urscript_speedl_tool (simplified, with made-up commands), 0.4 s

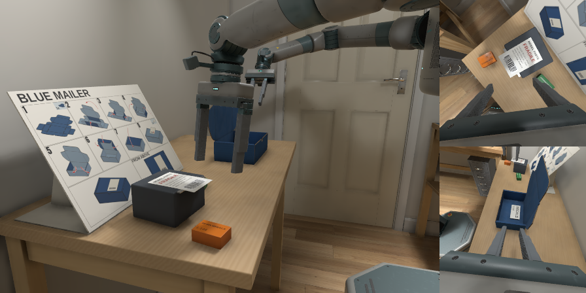R 147 112 1261, -24 73 -64, -94 0 35, 36. L -6 182 616, -10 99 -9, -67 0 74, 111. Base. Camera 1055, 0 24 97, 100 0 0

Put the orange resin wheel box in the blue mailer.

right: speedl(in_tool([0.001, 0.000, 0.001, 0.00, 0.00, 0.00]), a=5)
right: rq_move(184)
left: speedl(in_tool([0.184, -0.145, 0.086, 0.08, -0.02, -0.60]), a=5)
left: rq_move(34)
set_base([0.000, 0.000, 0.000])
